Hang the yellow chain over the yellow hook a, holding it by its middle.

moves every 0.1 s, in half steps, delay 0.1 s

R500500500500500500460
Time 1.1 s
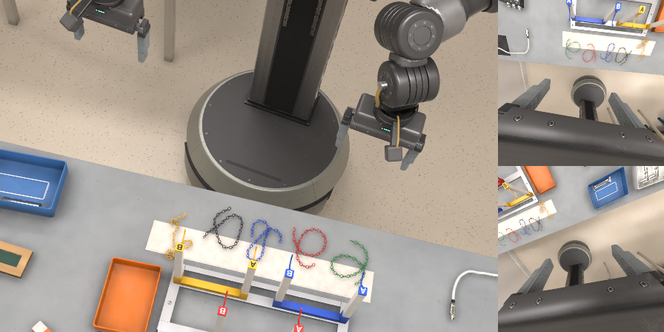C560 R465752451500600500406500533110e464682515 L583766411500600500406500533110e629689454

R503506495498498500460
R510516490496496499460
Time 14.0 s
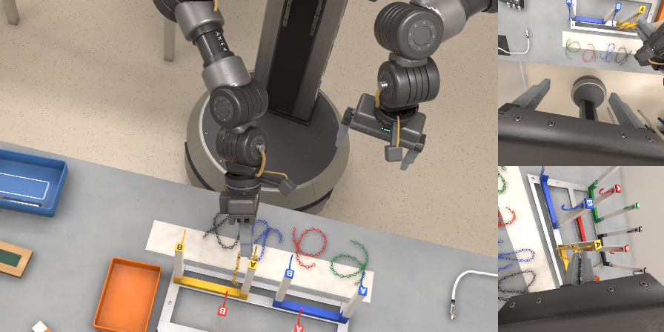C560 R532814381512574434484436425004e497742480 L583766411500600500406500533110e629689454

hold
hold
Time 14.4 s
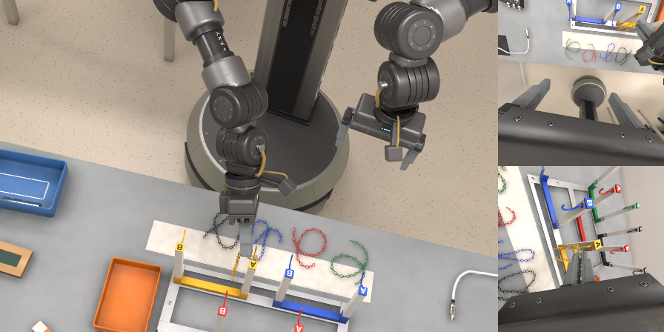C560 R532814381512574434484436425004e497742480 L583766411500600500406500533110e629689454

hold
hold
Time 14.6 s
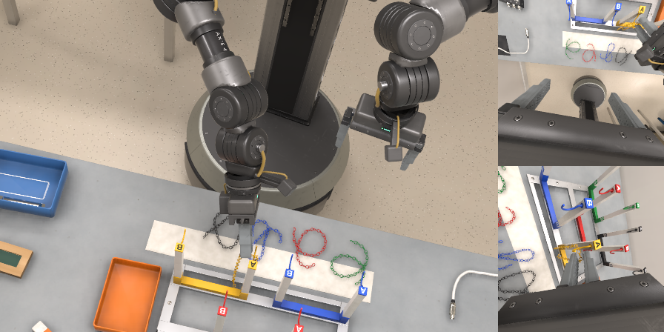C560 R532814381512574434484436425015e497742480 L583766411500600500406500533110e629689454

R500498502
R498490509
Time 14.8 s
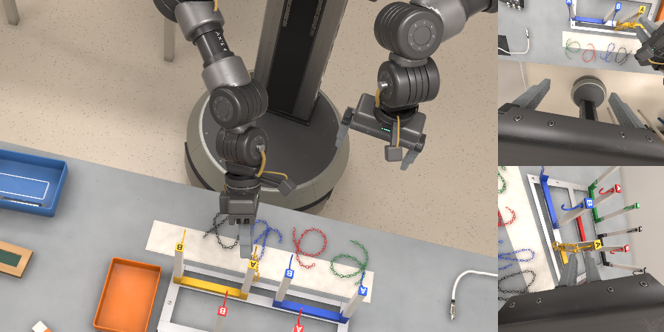C560 R532814381512574434484436425015e497742480 L583766411500600500406500533110e629689454

R496480519500500500525
R493460538
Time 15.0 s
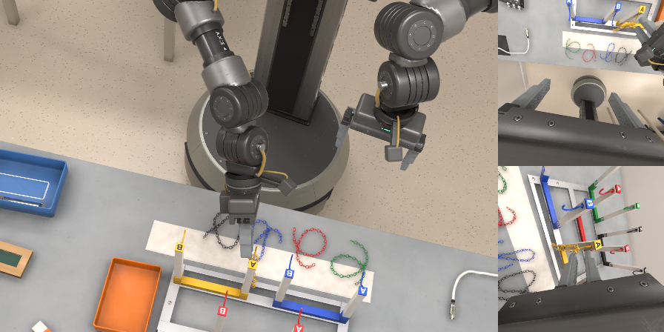C560 R532813382512574434484436425015e496741480 L583766411500600500406500533110e629689454

R492442559
R490430573e433420520
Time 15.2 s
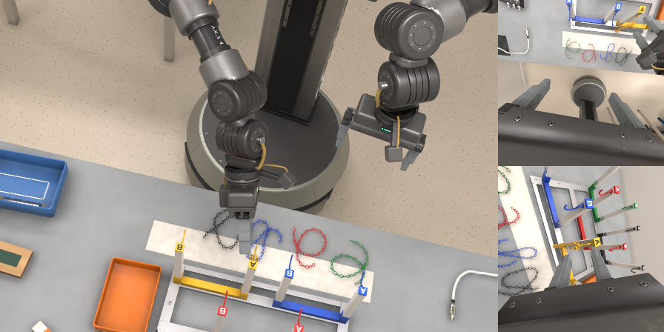C560 R531810385512574434484436425040e492738480 L583766411500600500406500533110e629689454

R491432577
R495446564
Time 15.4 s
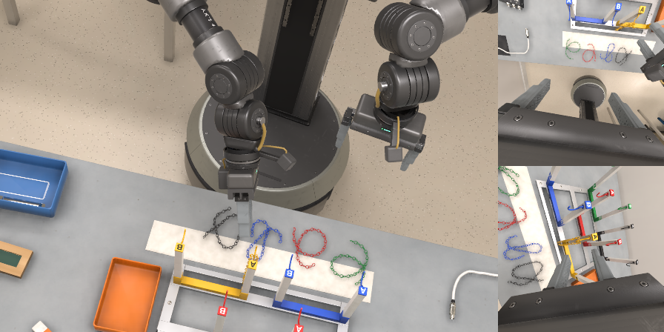C560 R530802393512574434484435425040e482726484 L583766411500600500406500533110e629689454

R497462546
R498480523
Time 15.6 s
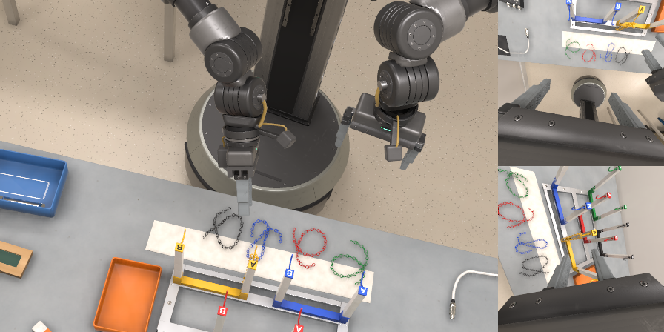C560 R530797398512574433484435426040e480724485 L583766412500600500406500533110e629689454

R500494508
hold
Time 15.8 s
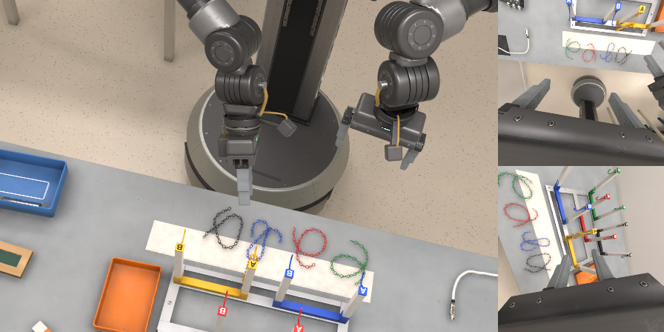C560 R530795401512574434484436425040e478721486 L583766411500600500406500533110e629689454

hold
hold
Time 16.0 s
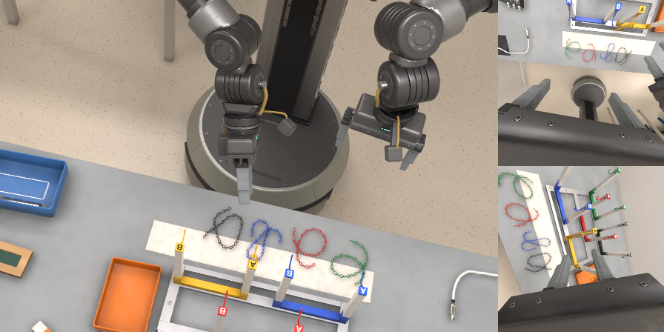C560 R530795401512574434484436425040e478721486 L583766411500600500406500533110e629689454

hold
hold
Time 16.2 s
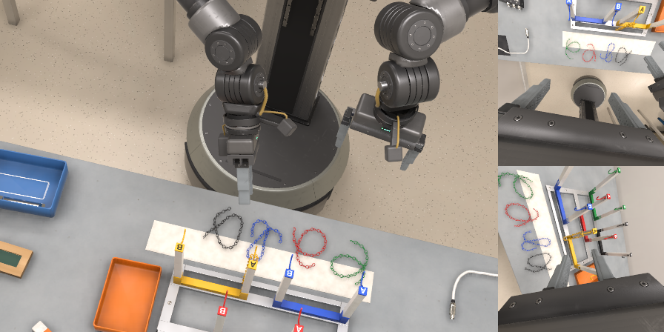C560 R530795401512574434484436425040e478721486 L583766411500600500406500533110e629689454

hold
hold
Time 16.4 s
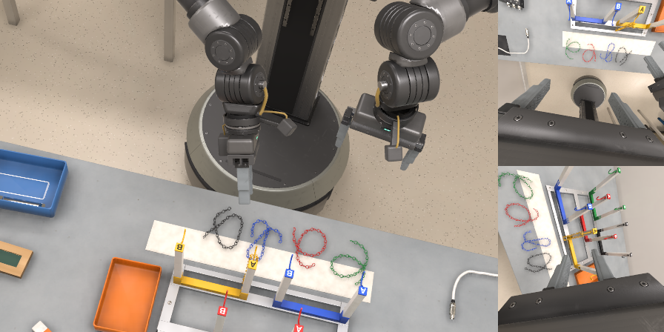C560 R530795401512574434484436425040e478721486 L583766411500600500406500533110e629689454

hold
hold
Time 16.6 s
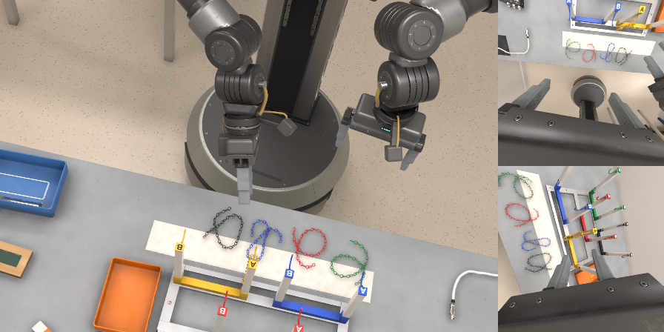C560 R530795401512574434484436425040e478721486 L583766411500600500406500533110e629689454

hold
hold
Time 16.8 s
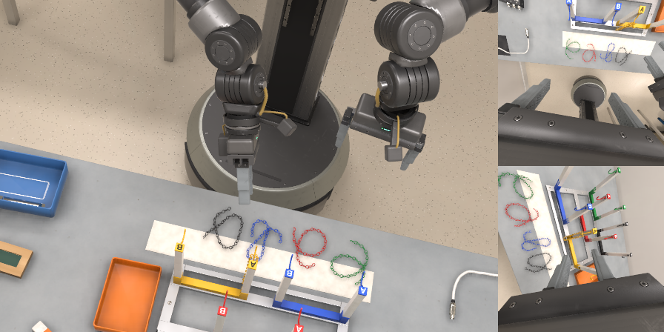C560 R530795401512574434484436425040e478721486 L583766411500600500406500533110e629689454

hold
hold
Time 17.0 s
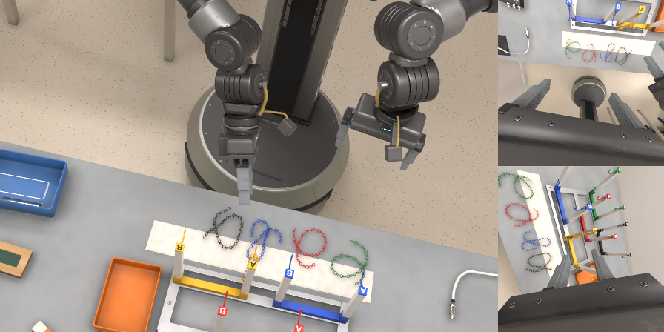C560 R530795401512574434484436425040e478721486 L583766411500600500406500533110e629689454

hold
hold
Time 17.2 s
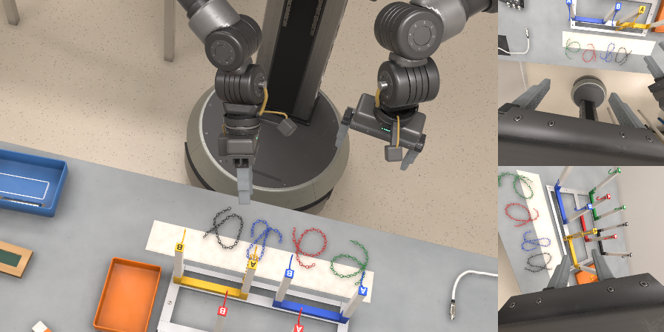C560 R530795401512574434484436425040e478721486 L583766411500600500406500533110e629689454

hold
hold
